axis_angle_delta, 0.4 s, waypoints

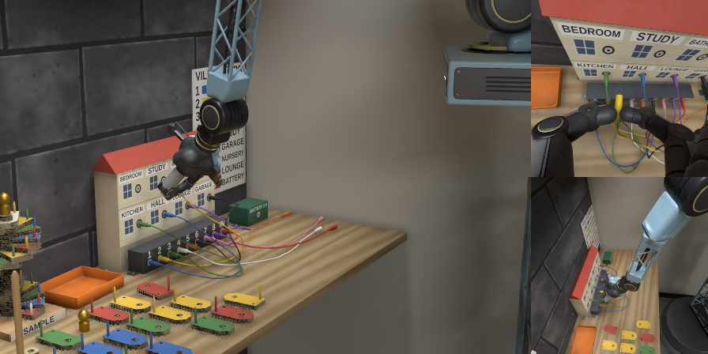R 789 -108 201, 52 -38 -76, -45 -88 14, 3, tips 0 -16 159, 30 127 155, 0 10 161, -30 124 158. Base. Camera 234 1792 709, 17 -96 -23, -98 -17 0

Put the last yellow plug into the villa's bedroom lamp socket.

position: 5.7 -1.0 0.0; rotation: -0.11 -0.41 0.90 0.6; gripper: 0.0; thumb: 0.0 1.8 -1.2; index: 0.0 0.0 0.0; middle: 0.0 -2.8 -2.0; ring: 0.0 0.2 -0.2
base: 0.0 0.0 0.0
